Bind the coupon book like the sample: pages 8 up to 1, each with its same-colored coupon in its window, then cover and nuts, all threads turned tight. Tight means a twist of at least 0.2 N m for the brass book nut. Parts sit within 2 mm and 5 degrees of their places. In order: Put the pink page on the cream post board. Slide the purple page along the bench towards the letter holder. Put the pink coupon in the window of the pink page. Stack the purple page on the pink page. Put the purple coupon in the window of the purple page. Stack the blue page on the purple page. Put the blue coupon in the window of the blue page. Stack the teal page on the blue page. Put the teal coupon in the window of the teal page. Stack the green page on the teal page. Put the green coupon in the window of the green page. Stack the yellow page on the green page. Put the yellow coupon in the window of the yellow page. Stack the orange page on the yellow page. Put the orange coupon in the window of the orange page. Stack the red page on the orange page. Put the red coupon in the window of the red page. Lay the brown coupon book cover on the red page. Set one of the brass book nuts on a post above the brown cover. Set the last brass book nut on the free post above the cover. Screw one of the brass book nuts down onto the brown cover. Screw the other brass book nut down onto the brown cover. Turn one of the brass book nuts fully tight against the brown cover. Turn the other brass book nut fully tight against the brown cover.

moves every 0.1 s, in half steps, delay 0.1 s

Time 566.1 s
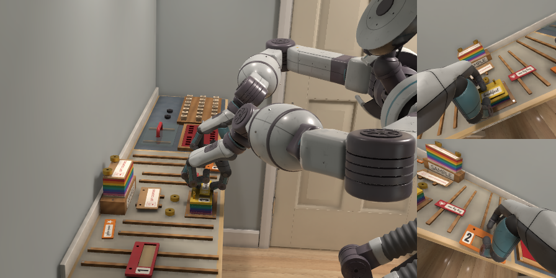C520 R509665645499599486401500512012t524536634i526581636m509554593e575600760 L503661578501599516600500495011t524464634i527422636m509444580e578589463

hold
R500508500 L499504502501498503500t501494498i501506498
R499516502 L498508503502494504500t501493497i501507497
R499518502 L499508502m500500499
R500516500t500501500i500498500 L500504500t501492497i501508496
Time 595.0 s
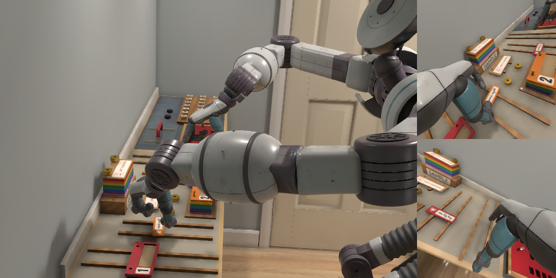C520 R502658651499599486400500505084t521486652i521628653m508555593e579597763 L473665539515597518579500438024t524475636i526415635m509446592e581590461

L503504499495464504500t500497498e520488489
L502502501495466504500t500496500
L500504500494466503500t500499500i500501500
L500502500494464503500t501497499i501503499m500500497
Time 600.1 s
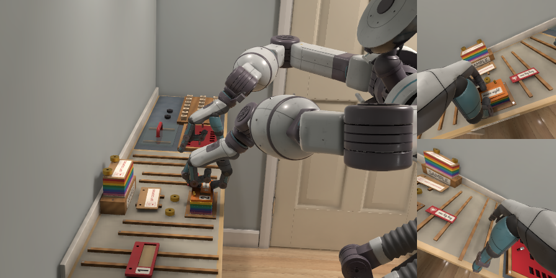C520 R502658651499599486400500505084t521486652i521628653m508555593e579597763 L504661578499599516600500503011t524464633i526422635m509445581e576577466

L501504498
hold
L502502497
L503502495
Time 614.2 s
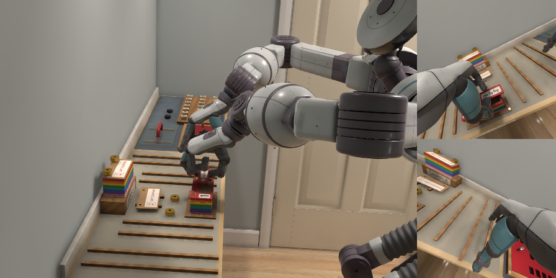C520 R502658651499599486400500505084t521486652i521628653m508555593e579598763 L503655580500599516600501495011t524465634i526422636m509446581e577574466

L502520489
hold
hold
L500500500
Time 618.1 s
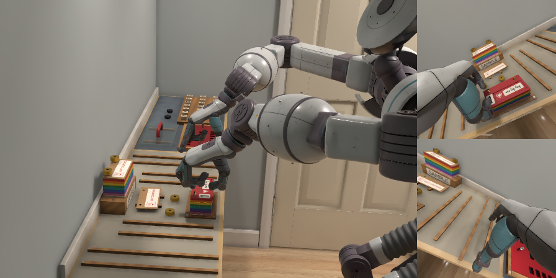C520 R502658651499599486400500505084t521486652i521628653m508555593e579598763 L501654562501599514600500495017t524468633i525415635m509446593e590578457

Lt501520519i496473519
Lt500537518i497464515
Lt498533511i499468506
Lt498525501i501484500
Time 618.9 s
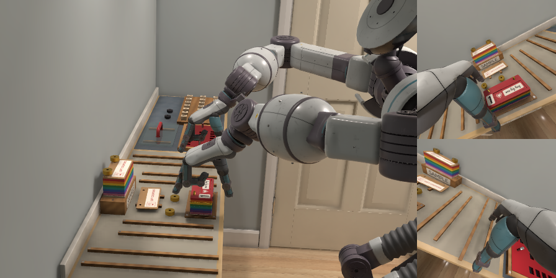C520 R502658651499599486400500505084t521486652i521628653m508555593e579598763 L501654562501599514600500495083t522512652i522373654m509446593e590578457

R496498491t500504501i500496501 L500496500t500493501i500504501
R492496482t500507501i500493501 L500492500t500489501i500508501
R485494466t500510501i500493500 L500490500t500488500i500510500
R479490453t500511500i500493499 L498486499t500489500i500511500
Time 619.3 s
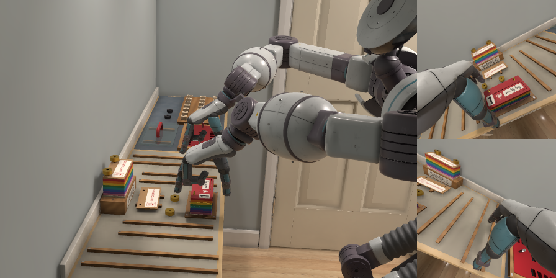C520 R500657647499599486400500505072t522493653i521618656m508555593e576597760 L501653562501599514600500495068t522502653i522381655m509446593e590577457

R472486440502498501500t500511500i500495498 L498484496t500489500i500510500
R469484431t500511500i500494499e442488445 L498486492t500489500i500510500
R469484426499498502500t500511500i500493500e444486442 L498488487t500489500i500511500
R469484426499498502500t500511500i500490500e446490438 L497492485t500489500i500511500
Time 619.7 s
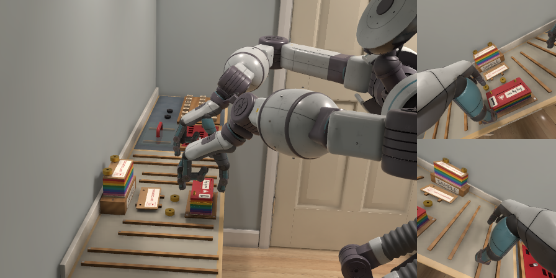C520 R495655635499599486400500504057t522505653i522611655m508555593e567596751 L501650561501599514600500495051t522491653i522393655m509446593e591577457

R468484428501498503500t500511500i500489500e449492440 L496496484t500490500i500511500
R470486429501498503500t500511500i500489500e451492437 L494502478t500490500i500511500
R469484426t500510500i500489500e454492436 L493504473t499491500i500511500
R469484426499498502500t500509500i501489500e458490436 L492506470t500491500i500505500
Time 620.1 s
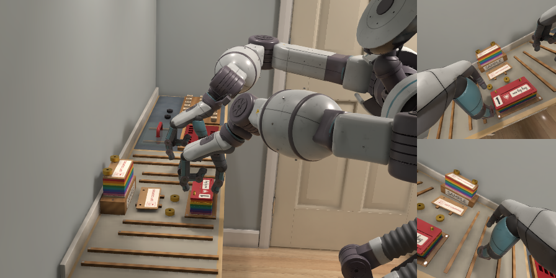C520 R488651619499599486400499503037t522518653i522598655m508555593e555594738 L500649557501599513600500495032t522479653i522406655m509446593e594578455

R469484426t500508500i500495500 L490506466t500498500i500505500
R468484428501498503500t500502500i500496500 L491506464t500497500
R470488432501498503500t500502500 L492508465t500500499i500502500
R472488437i500496500e471494442 L491508467t500495499i500505499m500500497
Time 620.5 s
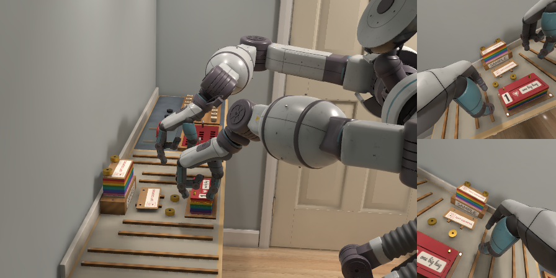C520 R481648603498599487400498501026t522526653i522590655m508555593e546593723 L498651550501599514600500495024t521473653i522412655m509446593e598580453

R476496446499498502500t500499500i500499500e479494453 L491506472t500499500i500501500m500499500
R481506454t500501500e481502454 L493504475t500499500i500502500
R481520454e483510458 L493504480t500502501i500498501
R477536447e481518449 L495506481t500501500i500499500m500500501
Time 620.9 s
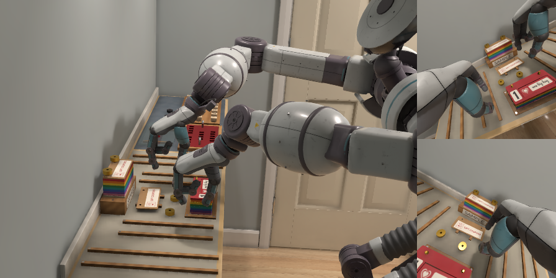C520 R476648591498599487400498500025t522526653i522589655m508555593e541592711 L496652544501599514600500495021t522471653i522414655m509445593e602582451

R476536446 L495504485t500499500
R480536451 L496504486t500499500
R484528463 L497502489
R488522472 L500500493
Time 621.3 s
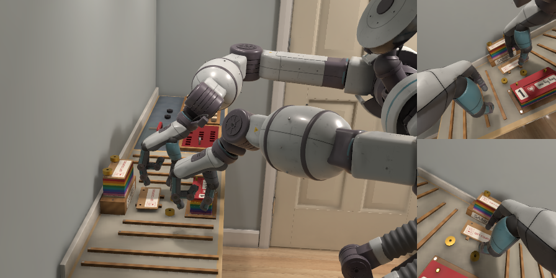C520 R472656580498599486400498500025t522527653i522589655m508555593e537596700 L495653540501599514600500495022t522471653i523413655m509446593e603583450

R492514482 L499500495
R494510487 L499500495
L499502497
R499502497
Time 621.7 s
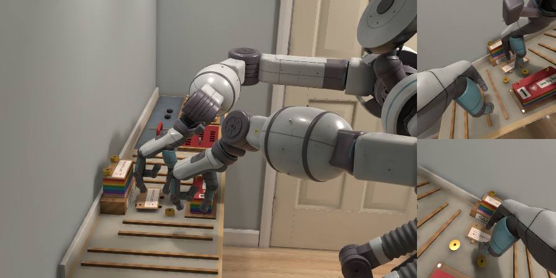C520 R470659576498599486400498500024t522527653i522589655m508555593e535599695 L495653539501599514600500495022t522471653i523413655m509446593e604584450

hold
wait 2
R497504501t500498500i500502500
R496506502t500495500i499506500
R495510504t500491500i499509500
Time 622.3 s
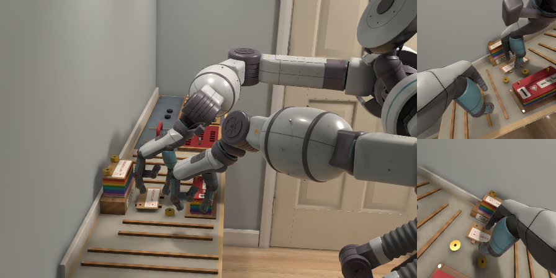C520 R469659576498599486400498500026t522526653i522590655m508555593e535600695 L495653539501599514600500495022t522471653i523413655m509446593e604584450

R493510505t500493500
R494512506e501500505
R496512502499498502500
R499510502
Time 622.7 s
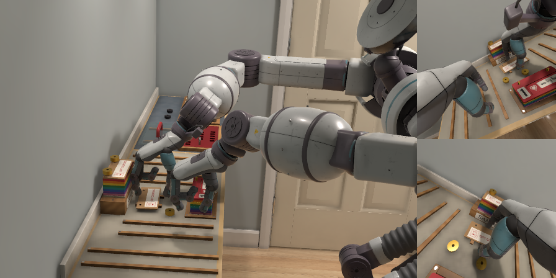C520 R468662578498599486400497500037t521518653i521598655m508555593e535600695 L495653539501599514600500495022t522471653i523413655m509446593e604584450

R500510500500500500500
R500506500
R500506500t500503500i500498500
Rt500507500i500495500
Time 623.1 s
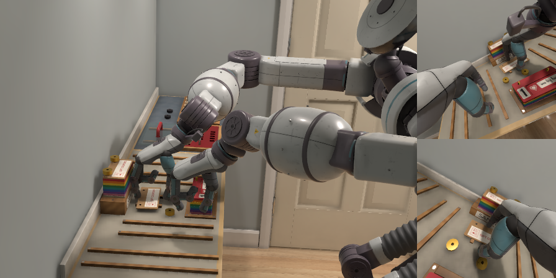C520 R468663578497599486400497499037t521518653i521598655m508555593e535601695 L495653539501599514600500495022t522471653i523413655m509446593e604584450

Rt500506500
Rt500505500i500495500
Rt500504500i501494500
Rt500500499i500498500
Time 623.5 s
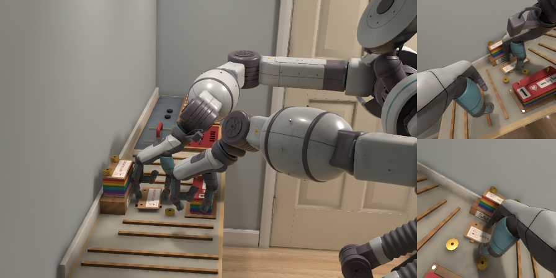C520 R468664578497599486400497499030t521524653i521594655m508555593e535602695 L495653539501599514600500495022t522471653i523413655m509446593e604584450

Rt500504499i501494499m500500499
Rt500505499i500493499m500500496
hold
Ri500495500m500500496
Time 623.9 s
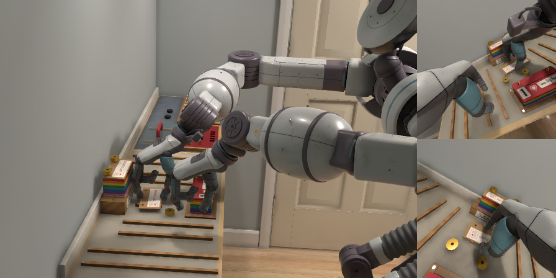C520 R468664578497599486400497499023t521528653i522589654m508555590e535601695 L495653539501599514600500495022t522471653i523413655m509446593e604584450

Rt500505499i500495499m500500496
Ri501494499m500500496
Rt501506500i501493499m500500496
Rt500504500m500500496
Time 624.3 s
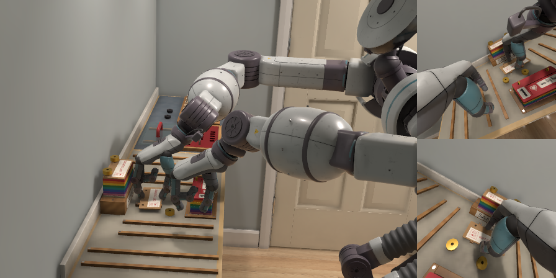C520 R468663578497599486400497499019t522531652i522587654m508555586e535601695 L495653539501599514600500495022t522471653i523413655m509446593e604584450

R499502497503500499500m500500496
Rm500500496
Rm500501497
R500502500
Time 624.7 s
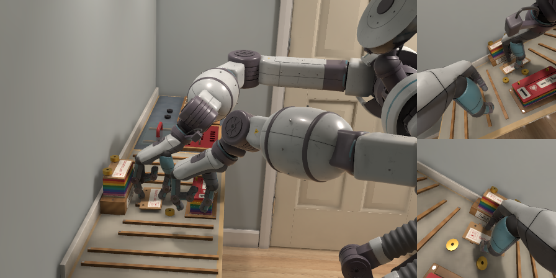C520 R468663577498599487400498499019t522531653i522586654m508555581e535601695 L495653539501599514600500495022t522471653i523413655m509446593e604584450

Rm500501499
hold
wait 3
R504484500
R510464499
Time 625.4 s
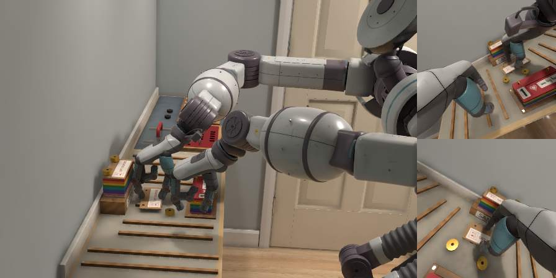C520 R468662577498599487400498499020t522531653i522586654m508556579e535601695 L495653539501599514600500495022t522471653i523413655m509446593e604584450

R524442498499502502500m500500499
R543432497497502501500t500501499i500498499e504464514
R568440495494504499500t500499500i500501500m500499501e506462517
R584458495492506498500i500500499m500499503
